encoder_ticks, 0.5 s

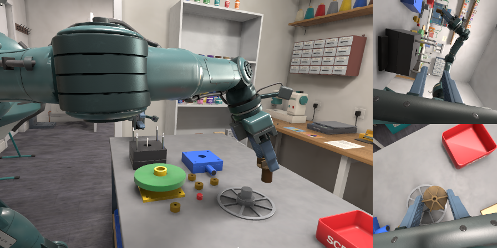R joints 98 55 -96 84 -109 74 54, 607 -379 138, 44 -19 -88, -37 -93 1, 47. L joints 88 47 -119 78 17 72 149, 479 127 125, -15 -99 1, 1 0 100, 30. Torso joints 365. Base. Camera 203 -714 323, 48 85 -22, 88 -48 6
3161,2669,957,3006,812,2890,2664,47,3051,2584,690,2935,2242,2867,3738,30,365,0,0,2048

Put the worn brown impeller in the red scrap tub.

3101,2637,987,2692,851,2773,2443,42,3049,2583,690,2934,2242,2867,3737,30,365,0,0,2048
